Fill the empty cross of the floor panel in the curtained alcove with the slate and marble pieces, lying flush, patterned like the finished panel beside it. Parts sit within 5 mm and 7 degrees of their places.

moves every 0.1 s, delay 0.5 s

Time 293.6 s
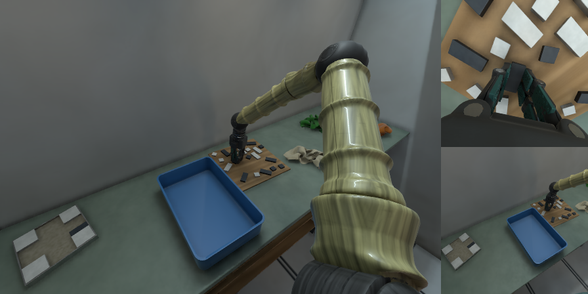C537 R527671450500600500582500443025e581532379

R498475499e506488493
R496466497e505482491
R489458493500501499500e503477488
R481454489
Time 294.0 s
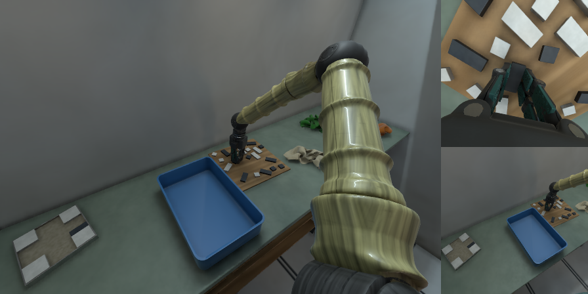C537 R527670450500600500582500443025e582532379

R471458484499501500500
R463466479e484475492
R457478476e478480495
R453486474e473483497
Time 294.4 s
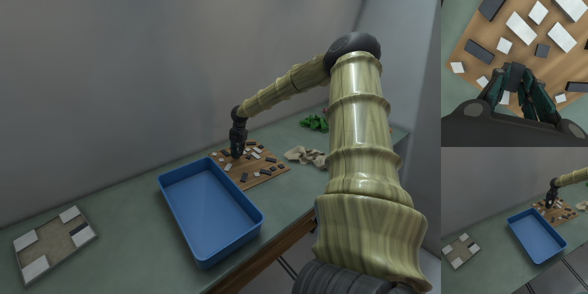C537 R525657449500600500582500443025e584525375

R452494473500501500500e469486499
R452497473e467488500
R452499473e467491500
R452499473e466492500
